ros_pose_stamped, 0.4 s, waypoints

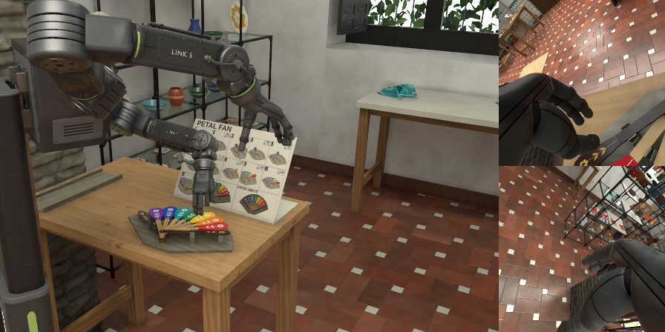R 336 -452 1299, 0 0 -100, 100 0 0, 81, tips 13 -10 103, 18 89 104, 3 90 105, -11 90 102, -24 88 86. L 391 -46 963, 0 -2 -100, 53 85 -1, 19, tips 13 -23 105, 20 -55 106, 5 -55 105, -8 -34 56, -18 -33 50. Base. Camera -235 -1300 1639, 50 79 -36, 85 -53 2
right_pose: {position: {x: 0.3363, y: -0.4515, z: 1.2990}, orientation: {x: -0.707, y: -0.707, z: 0.000, w: 0.002}}
right_gripper: {position: 0.0806}
right_thumb: {thumb_x: 0.0125, thumb_y: -0.0104, thumb_z: 0.1033}
right_index: {index_x: 0.0178, index_y: 0.0890, index_z: 0.1043}
right_middle: {middle_x: 0.0033, middle_y: 0.0896, middle_z: 0.1053}
right_ring: {ring_x: -0.0106, ring_y: 0.0899, ring_z: 0.1022}
right_little: {little_x: -0.0237, little_y: 0.0878, little_z: 0.0858}
left_pose: {position: {x: 0.3910, y: -0.0463, z: 0.9632}, orientation: {x: 0.277, y: 0.961, z: -0.009, w: 0.005}}
left_gripper: {position: 0.0192}
left_thumb: {thumb_x: 0.0126, thumb_y: -0.0233, thumb_z: 0.1047}
left_index: {index_x: 0.0201, index_y: -0.0551, index_z: 0.1057}
left_middle: {middle_x: 0.0052, middle_y: -0.0550, middle_z: 0.1053}
left_ring: {ring_x: -0.0084, ring_y: -0.0335, ring_z: 0.0556}
left_little: {little_x: -0.0181, little_y: -0.0331, little_z: 0.0500}
base: {forward: 0.0000, left: 0.0000, turn_left: 0.000}

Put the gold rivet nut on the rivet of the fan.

right_pose: {position: {x: 0.3343, y: -0.4550, z: 1.2983}, orientation: {x: -0.707, y: -0.707, z: -0.002, w: 0.002}}
left_pose: {position: {x: 0.3899, y: -0.0490, z: 0.9630}, orientation: {x: 0.277, y: 0.961, z: -0.008, w: 0.005}}
left_gripper: {position: 0.0196}
left_thumb: {thumb_x: 0.0127, thumb_y: -0.0234, thumb_z: 0.1047}
left_index: {index_x: 0.0201, index_y: -0.0549, index_z: 0.1058}
left_middle: {middle_x: 0.0052, middle_y: -0.0548, middle_z: 0.1053}
left_ring: {ring_x: -0.0084, ring_y: -0.0334, ring_z: 0.0556}
left_little: {little_x: -0.0177, little_y: -0.0331, little_z: 0.0498}
base: {forward: 0.0091, left: 0.0227, turn_left: 0.013}
